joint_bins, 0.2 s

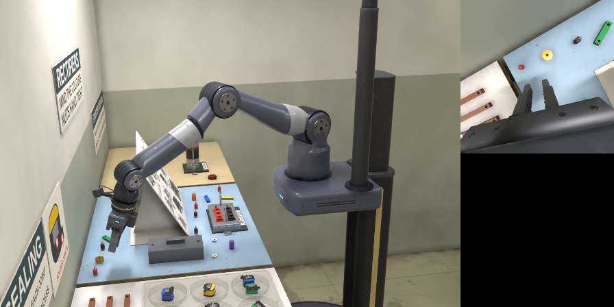R joints -23 74 42 -12 51 41, 708 231 79, 28 -6 -96, -20 -98 0, 22. Torso joints 581. Base. Camera 562 1568 771, -14 -94 -31, -99 15 -2

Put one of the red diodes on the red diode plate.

130 153 81 137 143 96 51 128 128 128 128
